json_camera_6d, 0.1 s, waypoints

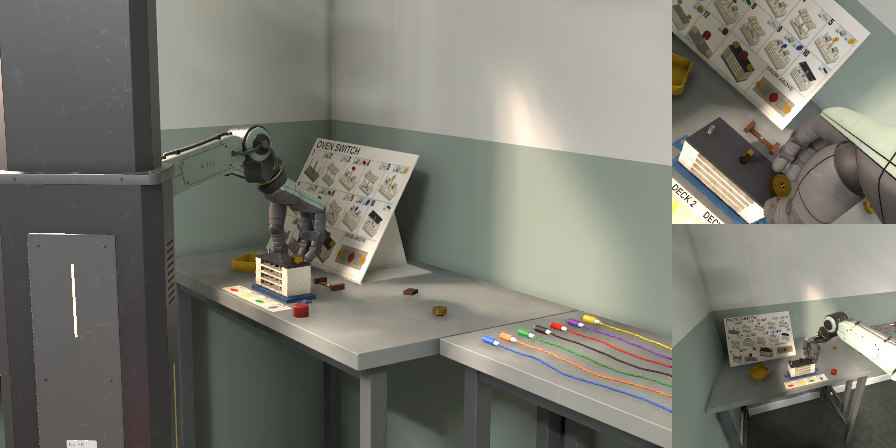R -80 60 2107, 0 98 19, 77 -12 63, 31, tips 20 31 149, 31 81 150, 8 82 150, -13 49 80. Base. Camera 545, 0 -98 -19
{"arm": {"position": [-0.080, 0.060, 2.107], "rotation": [-0.639, -0.141, 0.756, 0.769, -0.122, 0.627], "gripper": 0.031, "thumb": [0.020, 0.031, 0.149], "index": [0.031, 0.081, 0.150], "middle": [0.008, 0.082, 0.150], "ring": [-0.013, 0.049, 0.080]}, "base": [0.000, 0.000, 0.000]}

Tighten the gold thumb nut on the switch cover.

{"arm": {"position": [-0.080, 0.061, 2.106], "rotation": [-0.845, -0.095, 0.525, 0.534, -0.161, 0.830], "gripper": 0.031, "thumb": [0.020, 0.031, 0.149], "index": [0.031, 0.081, 0.150], "middle": [0.008, 0.082, 0.150], "ring": [-0.013, 0.048, 0.079]}, "base": [0.000, 0.000, 0.000]}
